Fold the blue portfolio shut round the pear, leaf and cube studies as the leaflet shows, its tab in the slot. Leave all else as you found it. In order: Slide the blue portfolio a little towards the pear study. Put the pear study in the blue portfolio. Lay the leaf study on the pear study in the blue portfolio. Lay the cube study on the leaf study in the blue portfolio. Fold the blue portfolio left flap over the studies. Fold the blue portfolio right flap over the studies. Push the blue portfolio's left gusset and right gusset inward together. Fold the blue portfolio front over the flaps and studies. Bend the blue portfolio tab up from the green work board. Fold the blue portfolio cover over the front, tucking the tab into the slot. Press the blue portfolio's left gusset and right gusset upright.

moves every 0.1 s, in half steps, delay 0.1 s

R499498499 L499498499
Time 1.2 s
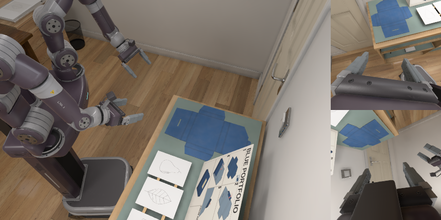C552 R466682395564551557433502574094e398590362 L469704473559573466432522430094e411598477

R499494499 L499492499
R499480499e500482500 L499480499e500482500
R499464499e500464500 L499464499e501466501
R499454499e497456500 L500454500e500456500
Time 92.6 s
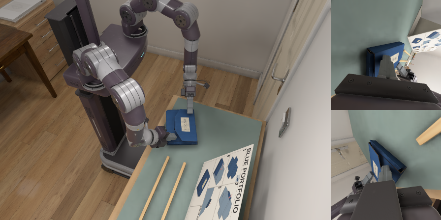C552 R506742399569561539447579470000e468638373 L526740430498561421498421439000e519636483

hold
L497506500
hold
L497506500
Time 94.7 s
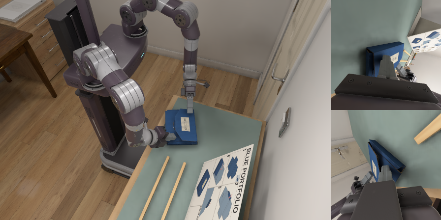C552 R506742399569561539447579470000e467638372 L526740430498562421498421439000e518635483

hold
L499500501
L499502501
L499504501
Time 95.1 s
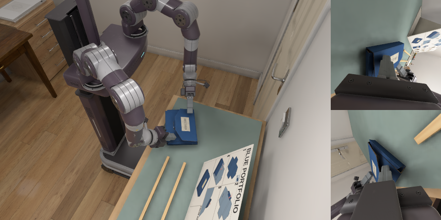C552 R506742399569561539447579470000e467638372 L526740430498561421498421439000e518635482

L499504501
L499504501
L499504501
hold
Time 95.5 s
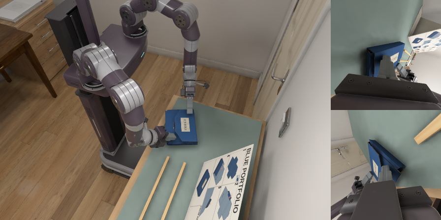C552 R506742399569561539447579470000e467638372 L526741430498561421498421439000e519636482

hold
hold
R501504501 L482498501
R504504502 L465498500
R506504503 L456498500
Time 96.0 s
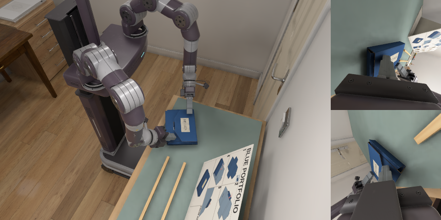C552 R506742399569561539447579471000e467638372 L524741430498561421498421439000e518636482

R507504502 L462498500
R507504502
R507504502 L499500501
R507504502 L503502503
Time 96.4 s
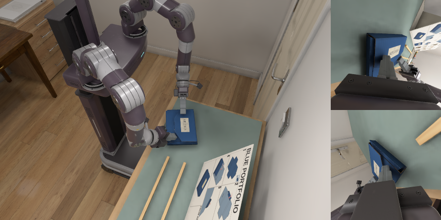C552 R506742399569561539447579471000e468638373 L517740430498561421498421439000e515636479

L501504501
L500508503
L500510503
L499510501
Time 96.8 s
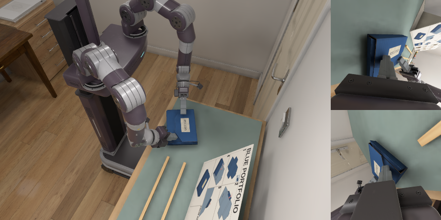C552 R507742399569561539446579471000e468638373 L517741430498561421498421439000e515637480

L499510501
hold
hold
L499496501
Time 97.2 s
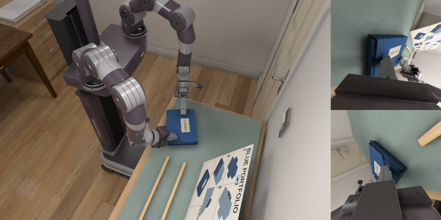C552 R507742399569561539447579470000e469638373 L517742430498561420498420439000e516638480

L500484506
L502486528
L504494554
L507500565
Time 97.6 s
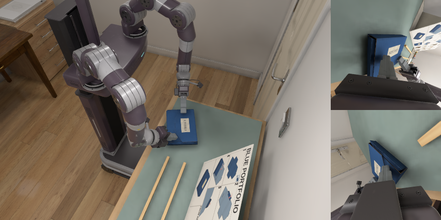C552 R507742399569561539447579471000e469638373 L518740432498562421498421439000e516635482

L505502561
L503502538
hold
L499500501
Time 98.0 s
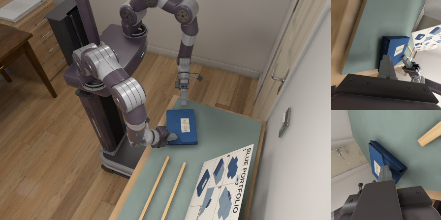C552 R507742399569561539446579470000e468638373 L519740444498561421498421439000e520635491

hold
hold
hold
R515486483499516501500 L500508500
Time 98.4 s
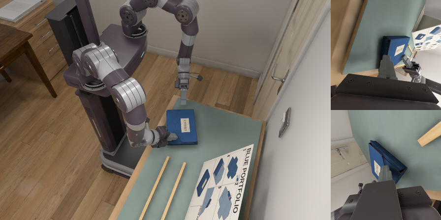C552 R507742399569561539447579471000e469638373 L519740444498561421498421439000e520635491

R532472461499532501500 L500518500
R545474446499538499500 L499522501
R550488442499538499500 L497520503
R556520455500534500500 L497520503
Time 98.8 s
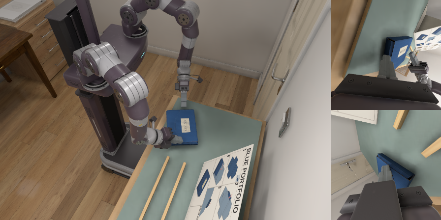C552 R515739390576561523441579483000e470634376 L519745444498561421498421439000e521639491

R557546479500526500500 L497518500
R537538504499516501500 L500512492
R511514520 L500504483
R498500521499502499500 L498500483
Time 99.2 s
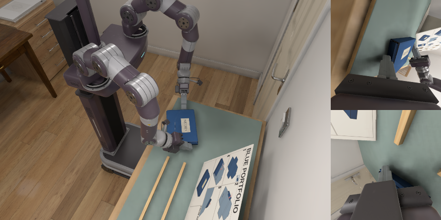C552 R525745387578562510438578493000e477640381 L519748442498561421498421439000e521643490

R497498514 L497498489
hold
R500500506 L501498499
R507498502 L507498496
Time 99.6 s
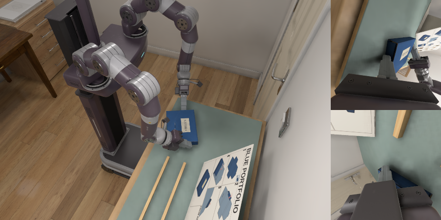C552 R525745389578561510439579493000e479641383 L519748440498562421498421438000e520643487

R514498498 L514498495
R520498492 L520498492
R523498489 L523498495
R515496481 L514496509
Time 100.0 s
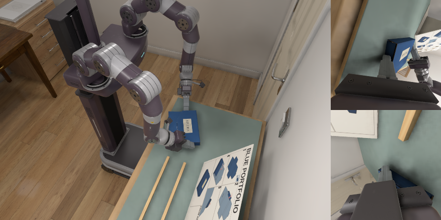C552 R528745388578561510439579493000e480641383 L523748438498561421498421439000e521643487

R504492475 L502494523
R498492483 L497494520
hold
hold
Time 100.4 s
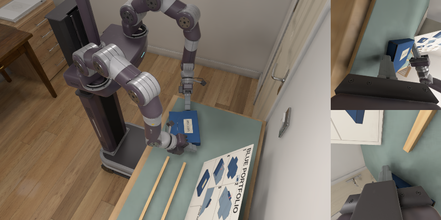C552 R530745384578561510439579493000e479640382 L524747442498561421498421439000e522642490

hold
R487466493 L499466520
R475432485500500500540 L499432540500500500540
R469412491500500500540 L497412541500500500540
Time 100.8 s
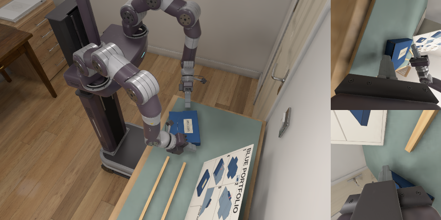C552 R528740382578561510439579493000e478637381 L524742444498562421498421438000e522639491

R470404498500500500540 L496406534500502500540
R472406496500500500540 L498408530499502501540
R473416498500498500540 L499418525499500501540
R477438499500498500527 L498438521499500501523
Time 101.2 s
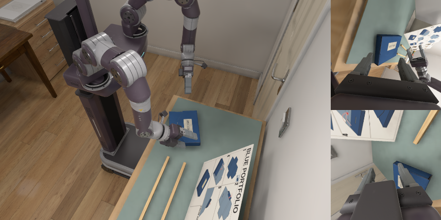C552 R522721381578562509439579493079e470618382 L524723451498562421498421438082e519620500

R484458501 L500458517
R492478500 L500478508
hold
L499498501
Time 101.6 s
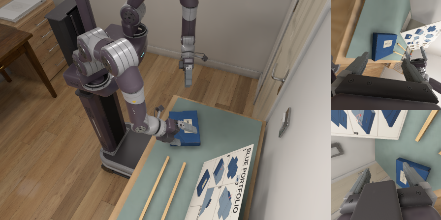C552 R519713380578562510439579492094e465609384 L524716454498561421499421439094e516611504

hold
hold
hold
L497498503
L497498503
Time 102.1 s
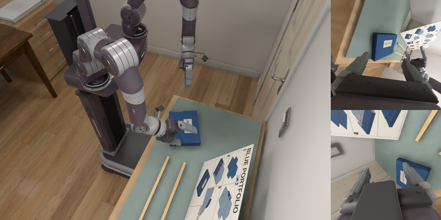C552 R519713380578562510439579492094e465609383 L524716454498561421499421439094e516611504

hold
hold
hold
hold
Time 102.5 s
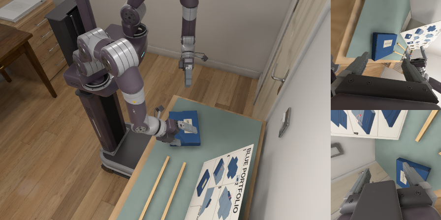C552 R519713380578562510439579492094e465609383 L524716454497561421499421439094e516611504

hold
hold
hold
hold
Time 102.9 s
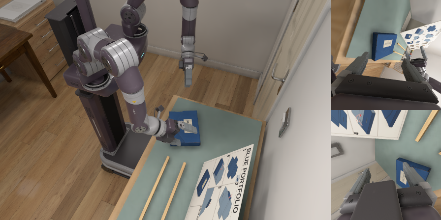C552 R519713380578562510439579492094e465609383 L524716454497561421499421439094e516611504

done
